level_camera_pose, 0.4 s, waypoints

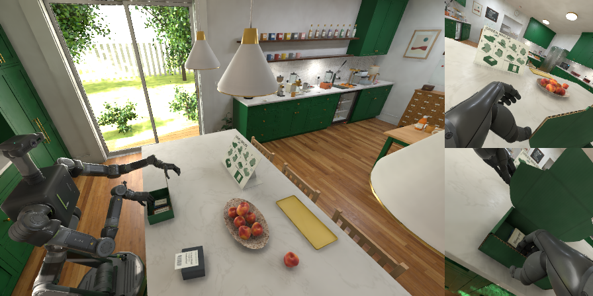R -528 988 884, 13 99 5, 92 -14 36, 28, tips 15 25 124, 21 68 125, 4 68 126, -12 69 121, -28 71 109. L -383 910 1088, 46 46 -76, -87 9 -48, 63, tips 15 -8 124, 21 -86 125, 4 -85 126, -12 -86 122, -27 -89 109. Base. Camera 1042, -1 53 85, 100 1 0
R368747471513599505592486536028t500500500i500500500m500500500r500500500l500500500 L404728522546546424413509452063t500500500i500500500m500500500r500500500l500500500 B500500500

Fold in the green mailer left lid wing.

Rt500499500 L405728521547546424413510452063
